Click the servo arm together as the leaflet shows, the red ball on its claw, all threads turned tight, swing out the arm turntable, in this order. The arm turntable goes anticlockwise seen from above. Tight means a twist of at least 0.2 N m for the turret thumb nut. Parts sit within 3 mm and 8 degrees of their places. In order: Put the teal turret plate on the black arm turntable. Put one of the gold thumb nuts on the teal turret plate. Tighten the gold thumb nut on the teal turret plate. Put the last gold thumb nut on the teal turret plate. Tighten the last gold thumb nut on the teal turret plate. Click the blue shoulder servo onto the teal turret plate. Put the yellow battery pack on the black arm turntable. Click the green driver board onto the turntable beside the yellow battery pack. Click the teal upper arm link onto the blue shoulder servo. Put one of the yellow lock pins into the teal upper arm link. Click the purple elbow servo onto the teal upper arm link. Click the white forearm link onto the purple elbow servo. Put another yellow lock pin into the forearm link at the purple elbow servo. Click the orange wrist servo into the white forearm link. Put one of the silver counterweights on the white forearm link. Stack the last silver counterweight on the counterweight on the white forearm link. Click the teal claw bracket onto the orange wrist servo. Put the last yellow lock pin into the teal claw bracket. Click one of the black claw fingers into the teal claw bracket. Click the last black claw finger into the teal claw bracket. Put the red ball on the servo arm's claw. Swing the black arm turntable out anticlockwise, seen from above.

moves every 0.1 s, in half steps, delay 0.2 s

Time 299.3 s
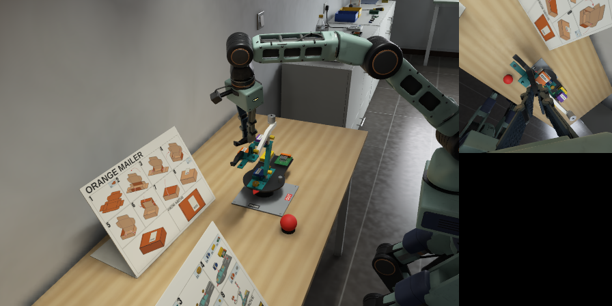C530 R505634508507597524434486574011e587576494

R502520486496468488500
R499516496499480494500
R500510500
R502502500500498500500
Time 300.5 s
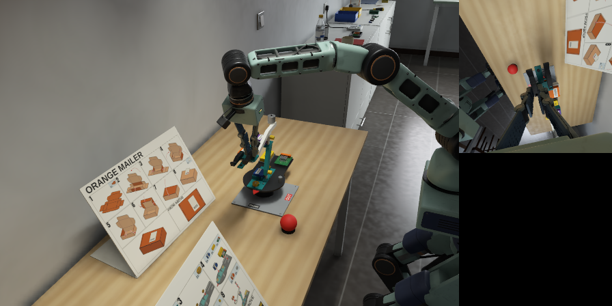C530 R506641500512596525409500542011e585579492

R500506500
R500508500
R500508500
hold
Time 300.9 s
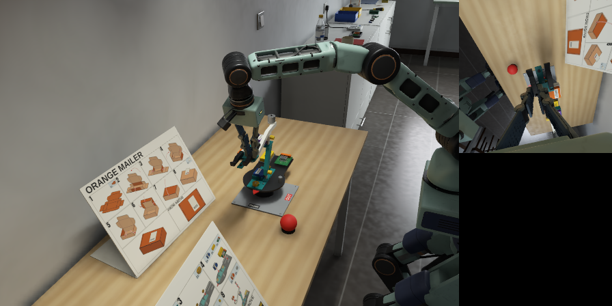C530 R506642500512596525409500543011e585579492

hold
hold
R500506500
R500514500
R500516500
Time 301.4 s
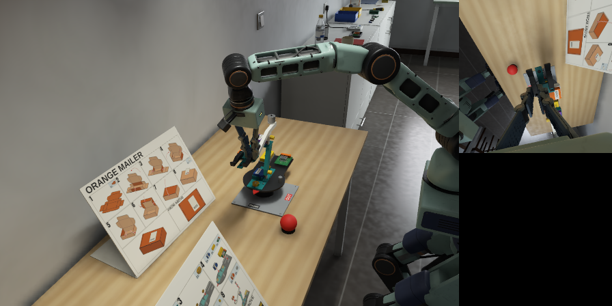C530 R506643500512596525409500543011e585579492

R500516500
R500520500
R498524502
R498522502
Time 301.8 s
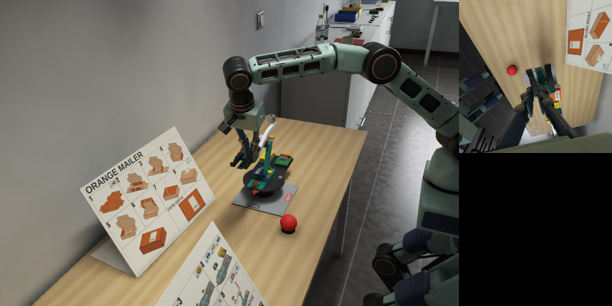C530 R506645500511596526410499543011e585578492

hold
R498512502
R498502502
R500502502
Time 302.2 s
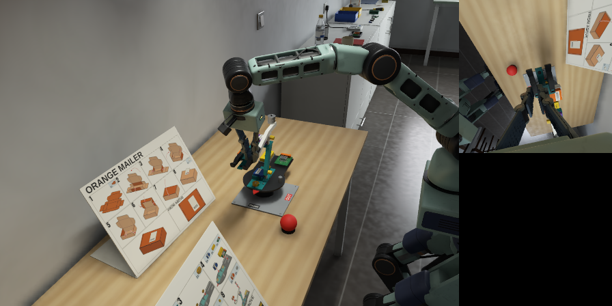C530 R506645500511596526410499543011e585579492

hold
hold
hold
R500498500
